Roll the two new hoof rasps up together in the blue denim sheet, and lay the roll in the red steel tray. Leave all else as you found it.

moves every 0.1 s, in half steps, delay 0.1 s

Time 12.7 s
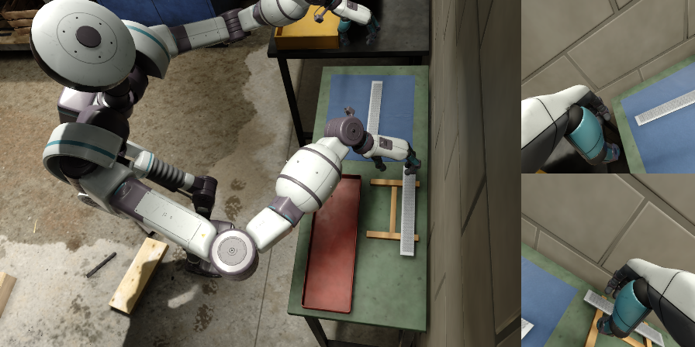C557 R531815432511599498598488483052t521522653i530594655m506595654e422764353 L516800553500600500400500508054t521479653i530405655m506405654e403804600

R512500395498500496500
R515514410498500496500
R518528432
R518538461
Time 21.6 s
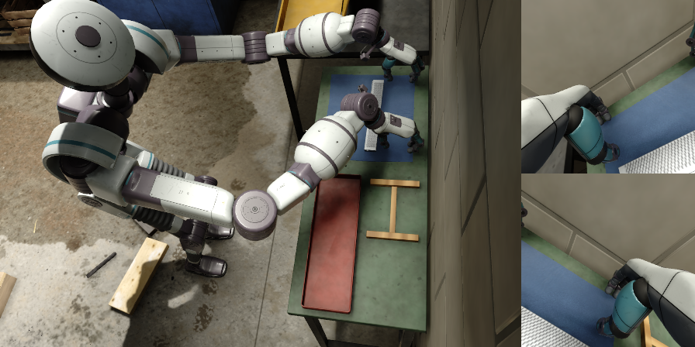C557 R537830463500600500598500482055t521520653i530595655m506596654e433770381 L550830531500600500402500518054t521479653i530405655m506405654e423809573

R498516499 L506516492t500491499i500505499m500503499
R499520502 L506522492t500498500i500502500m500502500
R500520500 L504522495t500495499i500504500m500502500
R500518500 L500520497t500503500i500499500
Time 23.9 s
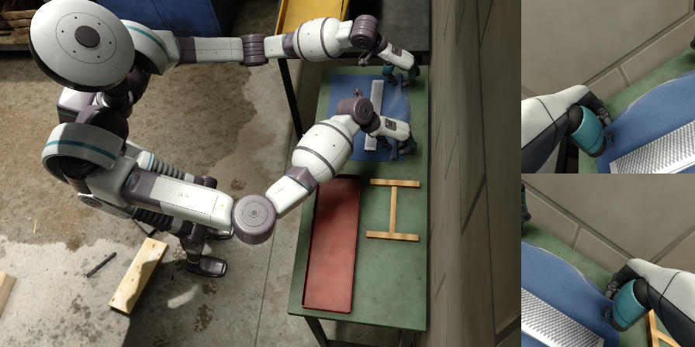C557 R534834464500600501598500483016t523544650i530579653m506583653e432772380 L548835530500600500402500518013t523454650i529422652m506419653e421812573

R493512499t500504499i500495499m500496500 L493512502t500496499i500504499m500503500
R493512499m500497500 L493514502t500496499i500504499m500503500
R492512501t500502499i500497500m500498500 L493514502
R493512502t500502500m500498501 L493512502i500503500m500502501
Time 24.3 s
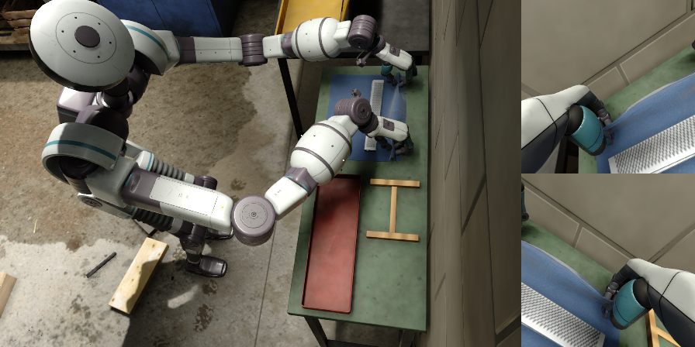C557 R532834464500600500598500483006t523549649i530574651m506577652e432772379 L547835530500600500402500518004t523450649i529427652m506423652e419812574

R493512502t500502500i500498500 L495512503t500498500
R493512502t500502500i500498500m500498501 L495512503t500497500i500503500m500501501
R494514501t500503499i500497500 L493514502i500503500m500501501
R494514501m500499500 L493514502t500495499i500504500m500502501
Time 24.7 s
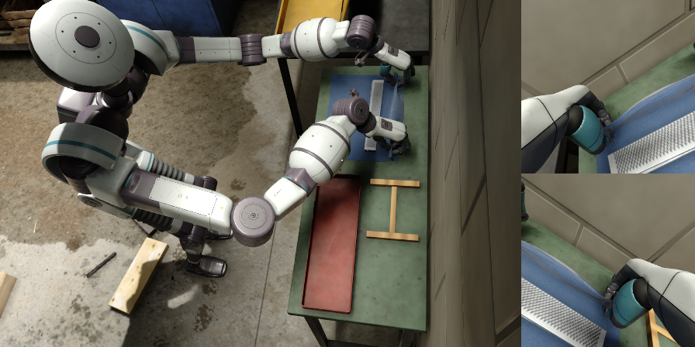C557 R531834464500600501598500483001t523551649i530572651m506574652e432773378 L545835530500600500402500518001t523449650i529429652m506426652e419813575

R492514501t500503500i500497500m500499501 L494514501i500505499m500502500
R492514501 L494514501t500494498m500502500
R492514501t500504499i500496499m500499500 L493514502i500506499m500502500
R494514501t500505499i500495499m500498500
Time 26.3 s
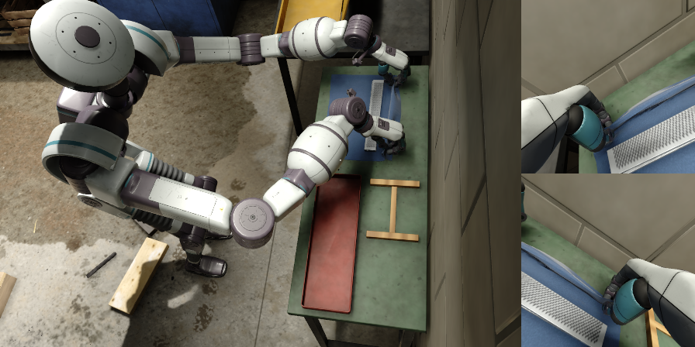C557 R529834465500600501598500483000t523553650i529570653m506566652e431773377 L543834531500600500402500518000t522448651i529430653m506434651e417813576

R486486502499504502500m501494498 L485484503502504501500m501505498
R482472504499504502500t503526488i499479491 L482468504i498521491
R485468503499504502500 L483466505t503473487m500506498
R488476503t503527487i499478491m500494497 L488474503500502500500
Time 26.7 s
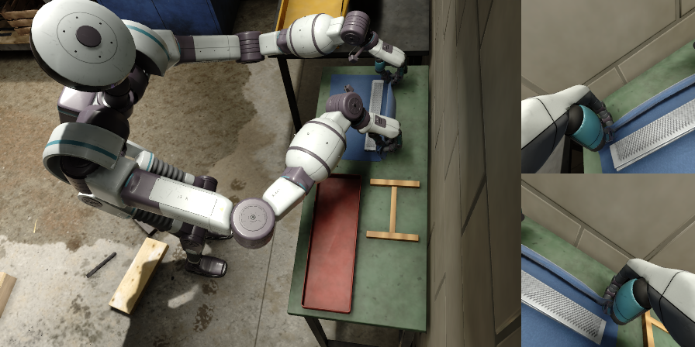C557 R526830466499600500598501480000t522553650i529570654m506565652e432771376 L540830531499600500402499520000t523447651i531430654m506434651e416812578

R493488502 L492488501t503472487
hold
Li498522491
Lm501506497
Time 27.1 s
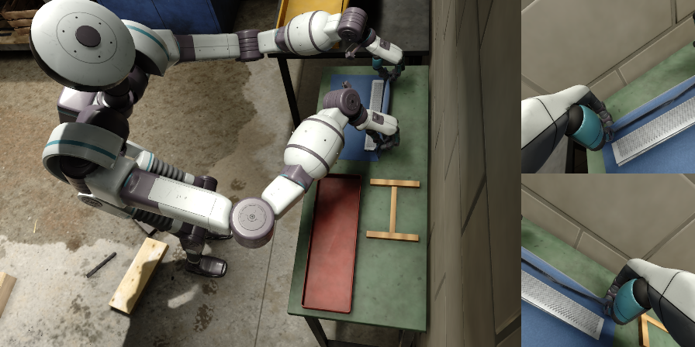C557 R525827466499600500598501479000t521553651i526570654m506565652e432769376 L539827532499600500402499521000t523447651i531430654m506435652e416812580

Rm501494497 Lt503472486
L500500500t502471486
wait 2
R489498501499500502500 L488498503m500506497
R472496506500500503500 L472494506500500503500
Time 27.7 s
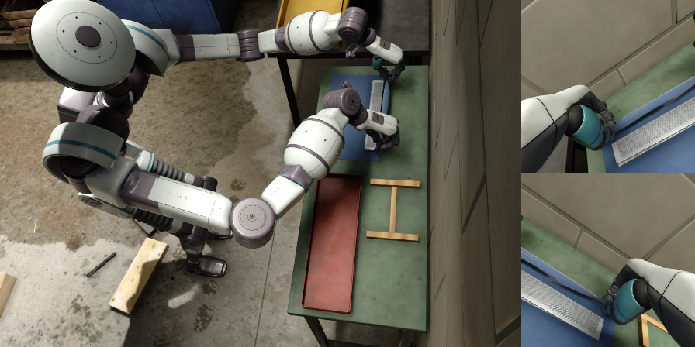C557 R525827466499600500598501479000t521553651i526570654m506565652e432769376 L539827532499600500402499521000t524447651i535431654m507436652e416812580

R467500510503500510500 L465500508503500510500
R469512506504500518500 L465514508504500518500i494522490
R481516505504500518500t504523490i503480492m501495498 L475520506502500520500t501476489i494519492m500504499
R489514504503500512500t502509497i503489497m500500501 L488516503502500514500t500490497i496511497m500499501
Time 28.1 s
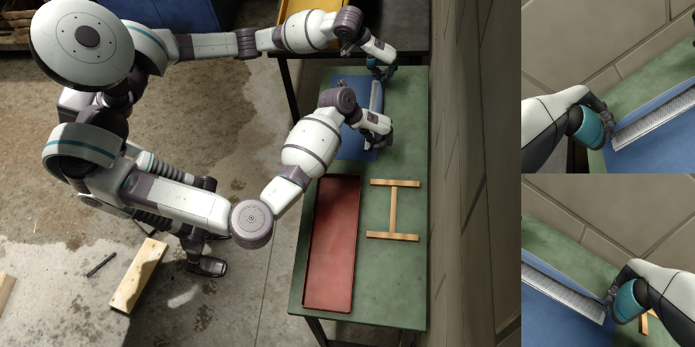C557 R518828467492600501598508479000t521553651i526571654m506565652e431770375 L532828533493600502402492521000t523446651i533431654m506437651e414811582

R492508501t501494502i503499500m500506502 L492508501502500507500t500506502i499500500m500492503
R489504501499502504500t499492502i502500500m500506502 L489504501502500504500t499506502i500501500m500494503
R483500502t499488502i502504500m500509502 L485502503t500510501i500497499m500491502
R478502505t500493501i501502500m500503501 L479502504t500505501i500499500m500498501
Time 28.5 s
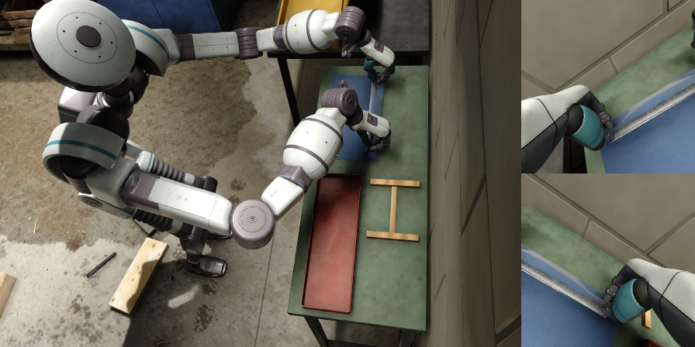C557 R515830468486599502597515479001t522549652i529570654m506569654e431770376 L529830534486599503403485520000t521451653i530430655m506431654e415811582

R472502506t500495500i500505500m500504500 L474500507t500505500i500495500m500497500
R469500506t500499500i500503500m500501500 L471500508t500501500i500497500m500500499
R469502506t500497500i500506500m500504500 L469502506t500504500i500494500m500496500
R470504509t500499500i500503500m500501500e493514492 L469504506t500501500i500497500m500499500
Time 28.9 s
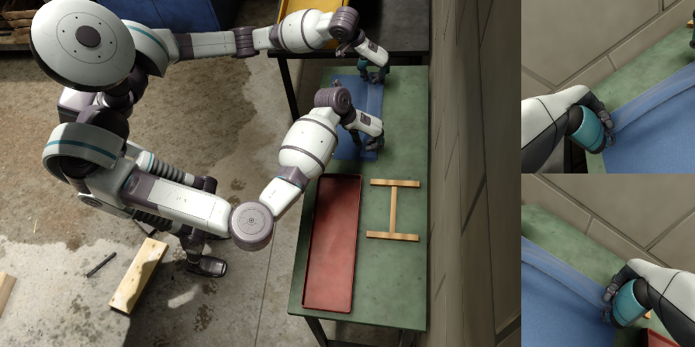C557 R510829469486599502597515479013t521541653i530575654m506575654e431771374 L523830535486599503403485520010t521457653i530426654m506427654e411812586

R468506508500498500500t500496500i500506500m500504500 L469504506t500504500i500496500m500496500
R468508505t500498500i500503501m500501500 L469504506500500500500t500501500i500501500m500499500
R471504505500500497500t500495500i500506500m500505500 L471502508500500497500t500504500i500498500m500496500
R472502503t500498500i499500500m500502500 L471502508498500496500t500501500i500501500m500499500
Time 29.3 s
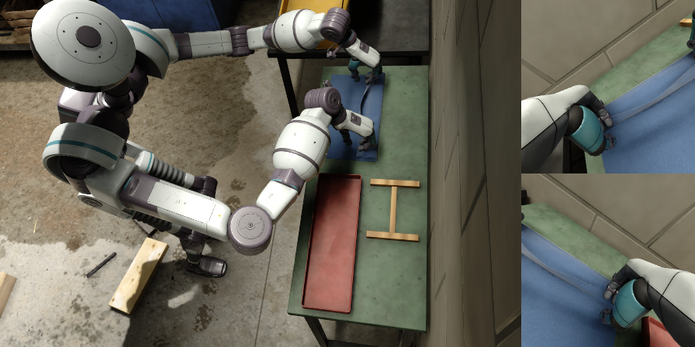C557 R503830470486599502597514479021t521538653i530581654m506578654e429773372 L517831536486599503403486520017t521460653i530422654m506424654e405813590

R472502500500500497500t500496500i500501500m500505500 L474500507498500496500t500504500i500497500m500496500
R474500497498498496500t500499500i500499500m500502500 L475500509499500494500t500501500i500499500m500499500
R477500494499498494500t500495500i500503500m500504500 L477500507499498494500t500504500i500496500m500496500
R477500494499498494500t500499500i500501500m500501500 L477500507498498496500t500501500i500499500m500499500
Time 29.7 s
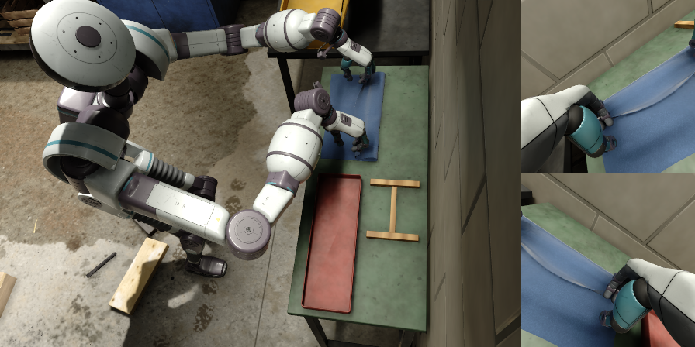C557 R497830471489599502597511480027t521534653i530582655m506582654e428774369 L511831538490599502403490520022t521463653i530421654m506421654e398814594

R475500496498498496500t500496500i500503500m500503500 L475498509498500496500t500504500i500497500m500496500
R477498497498500496500t501499500i500501500m500501500 L475500509499500494500t501501500i500499500m500499500
R477498497499500494500t501496500i500504500m500504500 L475500509499498494500t501504500i500496500m500496500
R477500497498498493500t500499500i500501500m500501500 L475500506499498494500t500501500i500499500m500499500
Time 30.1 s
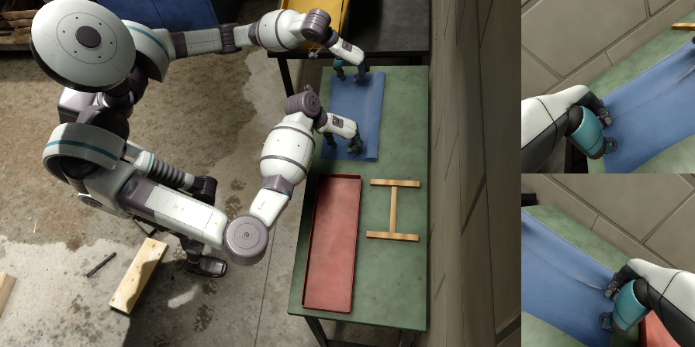C557 R492830469494600501598506481033t521531653i530585655m506585655e426774366 L506830540494600501402494520028t521466653i530418654m506418654e392815598

R477500497t500496500i500503500m500504500 L477500507499498494500t500504500i500496500m500497500
R478498495498498496500t500494500i500506500m500506500 L478498508498500496500t500506500i500494500m500494500
R485500496t500491500i500509500m500509500 L485500506500500497500t500509500i500491500m500491500
L493500502t500510500i500491500m500490500
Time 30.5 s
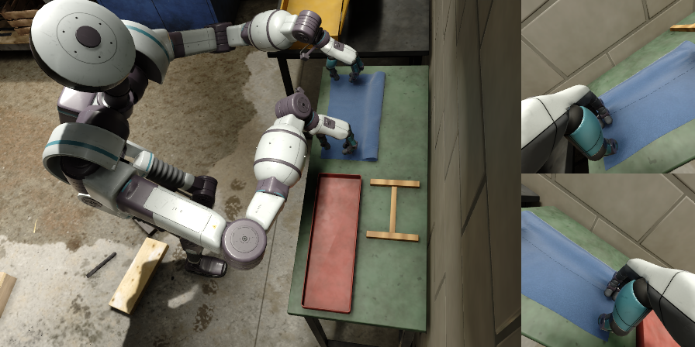C557 R487830468498600500598502482041t521527653i530589655m506589655e425775363 L501830541498600500402498519036t521470653i530414654m506414654e385816602

hold
hold
R500500500 Lt500501500
hold
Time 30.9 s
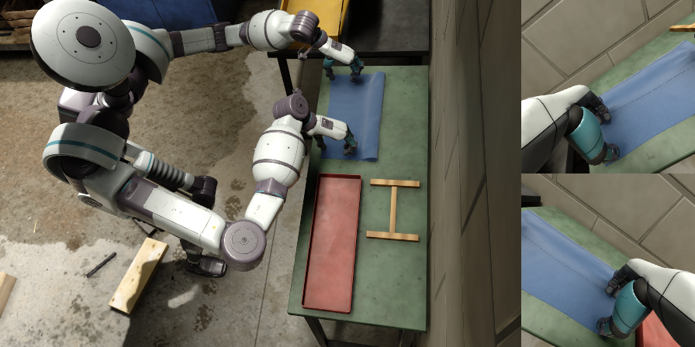C557 R487830468498600499598502482055t521521653i530596655m506596655e425775363 L500830542499600501402499518055t521480653i530405654m506404654e384816602

R500502500501500498500 L502502501
R505510504 L506512502498500499500
R508518503500500497500 L509520505
R508520503500500497500 L506522505
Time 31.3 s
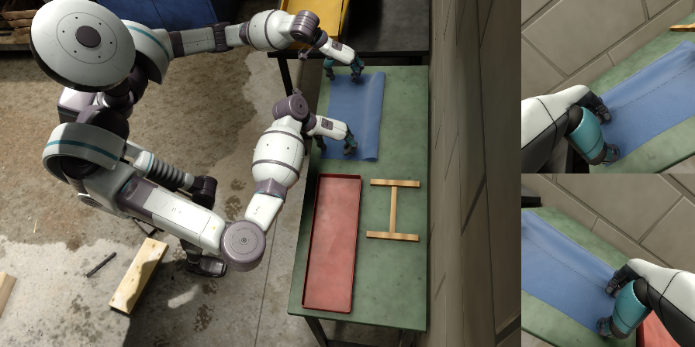C557 R487831469499600500598501482055t521521653i530596655m506596655e424775363 L501831542499600500402499518055t521480653i530405654m506404654e384816602

R503518502 L503518502
R500514500 L503516500
R500516500 L500516500
L502516501
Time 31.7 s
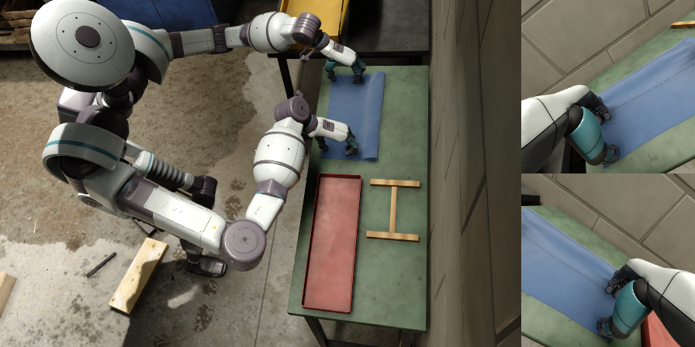C557 R488833469501600500598499482055t521521653i530596655m506596654e424776364 L501834542499600500402499518055t521480653i530405654m506404654e383817601

Lt501500500
Rt500499501
Li500499500
Rt500502500i500498500m500498500 Lt501497500i500502500m500502500
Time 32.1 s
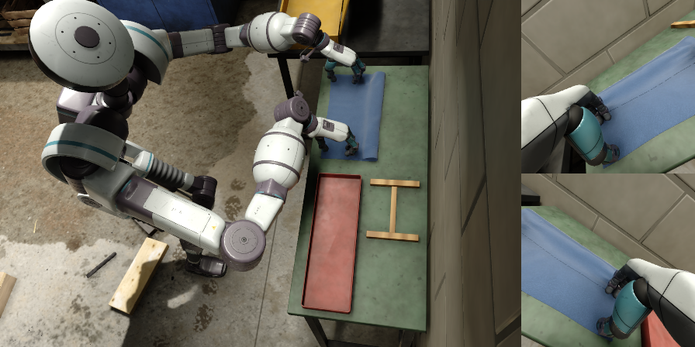C557 R488833469500600500598500482055t521521653i530596655m506596654e424776364 L501834542499600500402499518055t521480653i530405654m506404654e383817601

R503514500t500504500m500499500 L504514501t501496500m500501500
R506514499t501511499i500494500m500497500 L507512501t501490499i500506500m500503500
R507512501498500499500t501517498i500490499m500495499 L508512499t501483498i499510499m500505499
R508512499t501518497i500489498m500495499 L508512499500500497500t501483497i499510498m500505499
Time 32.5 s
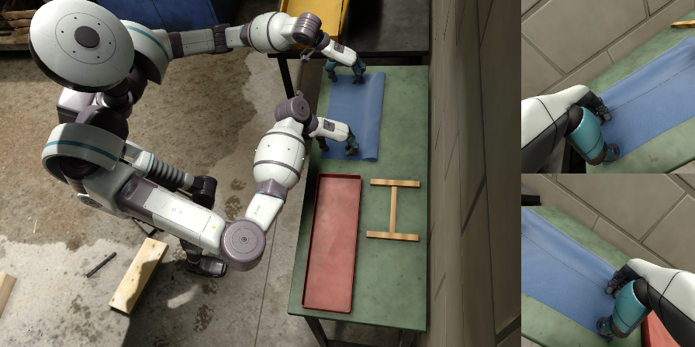C557 R488833469500600500598500482049t521524653i530593655m506594654e424776364 L502834542499600500402499518049t521476653i530408654m506406654e384817601

R507510498500500497500t501514497i500490498m500494499 L507512501t501487498i500510498m500505499
R507510498t501510498i500491499m500495500 L507510501t501491499i500508499m500505500
Ri500493499m500495500 L507508501500500497500i500505500m500505500
R504510498498500499500t500505500i500493499m500496500 L507508501t500494500i500505500m500505500
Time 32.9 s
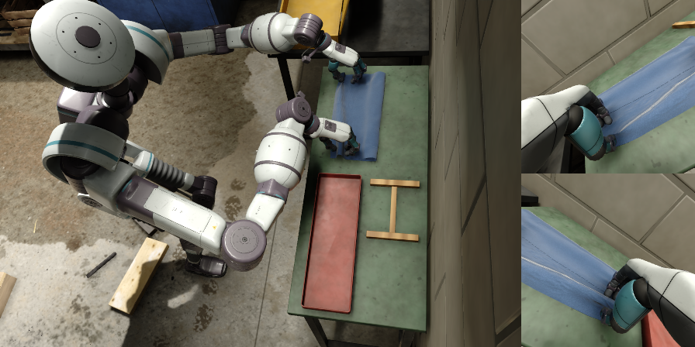C557 R490834469502600500598498482023t523541650i530584653m506587653e424776364 L504834542501600500402501519025t522460650i530418653m506413653e384817601

R506510499t500504500i500493499m500496500 L506510499t500494499i500506499m500505499
R506512499t500504500m500496500 L508510499t500494499i500506499m500505500
R507512498500500500500t500505499i500495499m500496499 L508510499500498497500t500495499i500506499m500504500
R507512498498500499500t500505499i500496500m500496500 L508510499i500505499m500503500
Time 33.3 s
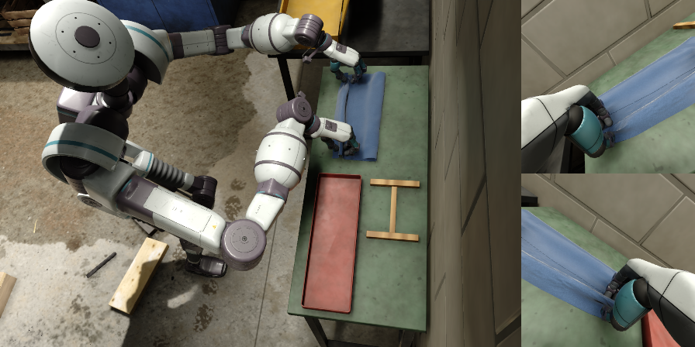C557 R491834469503600500598497482014t523545650i530577652m506582653e425776364 L505835542502600500402502518013t522454650i530423652m506419653e385818600

R507510498t500505499i500496500m500497500 L507510501t500497500i500504500m500503500
R508510499498500499500i500497500m500497500 L507510501t500497500i500504500m500503500
R508510499500500497500t500503500i500497500m500497500 L508510499500500497500t500496500i500504500
R507512498t500503500i500498500m500498500 L508512499t500496499i500504499m500503500
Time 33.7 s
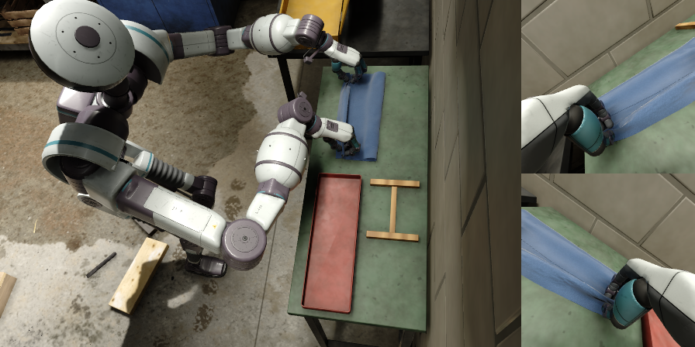C557 R492834468504600499598496482004t523550649i530571652m506577652e425776364 L506835542503600499402503518005t522451649i530428652m506423653e385818600

R508512496t500503500i500498500m500498501 L508510499t501496499i500504499m500503500
R510512497498500499500t500504499i500497499m500498500 L508510499
R510512497t500504499m500498500 L510510500498500499500m500502500
R508512499498500499500t500505499i500496499m500498500 L510512500500500497500t500496499i500504499
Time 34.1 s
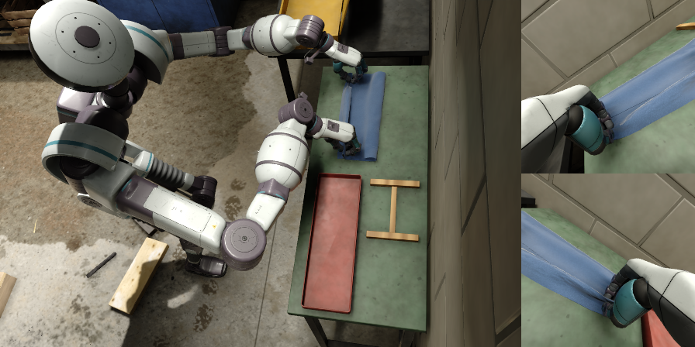C557 R493834468506600499598494482001t523551649i530571652m506574652e425776364 L507835541504600499402504518000t522449649i530430652m506426652e385819599

R510512497 L508512499m500501500
L508512499m500501500
R507512498t500506499i500495499m500499500 L508512499500500500500t501495499
R507512498498500499500 Li500504499m500501500
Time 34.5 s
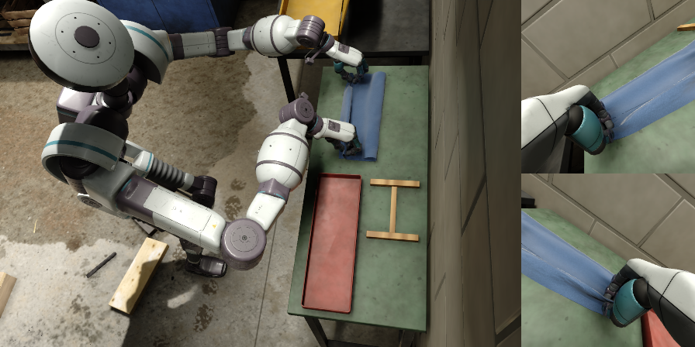C557 R494834468506600499598494482000t523551650i530571653m506572653e425776364 L508835541506600499402506518000t522449649i530430652m506428652e385819598

Ri499494499m500498500 Li500505499
R504512498t500507498i499493498 Lm500501500
Rm500498500 Lm500502500
Rt500508498i500492498m500498500 Lt501494499i500506498
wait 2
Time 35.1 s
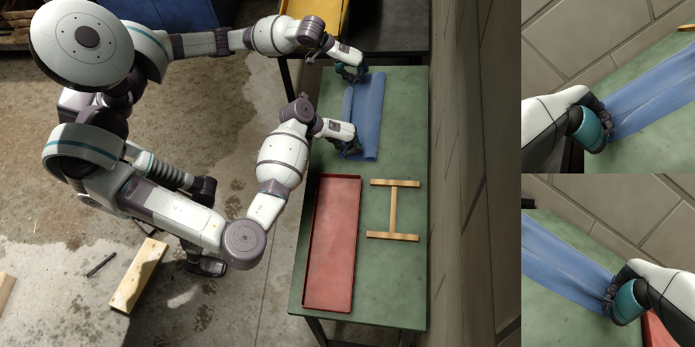C557 R495834468507600499598493482000t523552651i529571654m506570653e425776364 L508835541506600499402506518000t522448650i530430653m506429653e385819598

Rt500509497i500491497m500498499 Lt501494498i499507498m500501500
hold
R504512498t501515494i500487495m500496498 L504512501t501488496i499511497m500503499
R504508498t502526488i499480491m501493497 L504508501t503477490i500518493m501507497
R504504498t503527487i499479491m501493497 L504504501t503475489i500519492m501508497
R507496498500502503500t503527487 L507496501500500503500t503474488i499520491
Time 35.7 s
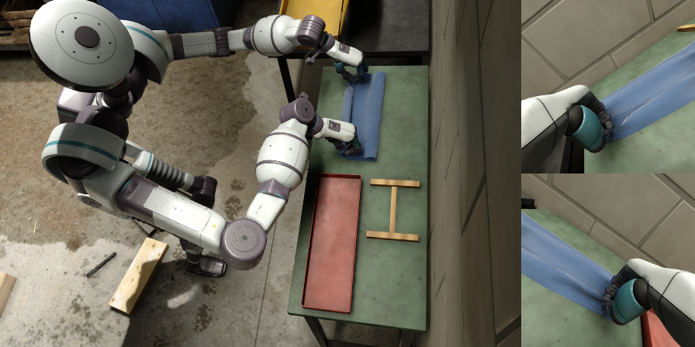C557 R495834468507600499598493482000t523552651i530570654m506566651e425776364 L509834541506600499402506518000t522448650i530431654m506432652e386819598

R510486497501502506500m500495498 L511484499502502504500m500506497
R512472497502502507500t502527487i498478491 L514470498501502506500t503474488i498521491m500507497
R512466497502504507500m500495498 L514462498501502506500
R511470499501502506500t503528487 L511466499501502506500
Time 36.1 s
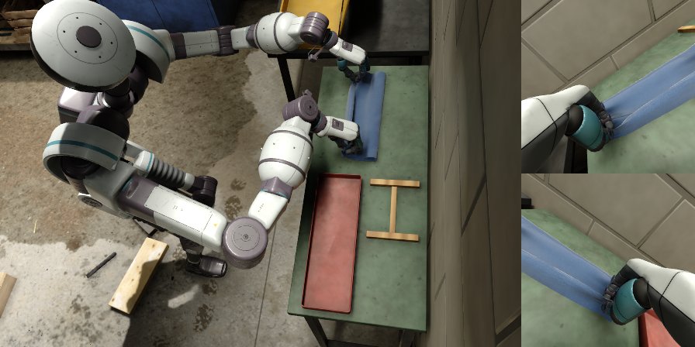C557 R497831467503600500598497481000t523553651i530570654m506565651e426774364 L511831541503600499402503519000t522446650i529430654m506433652e390817598

R508480499500502503500m500495498 L507478498502502504500t504474487i499522490
R504490498i501477490 L504490498
Rt504529487m500494498 Lm500507497
hold
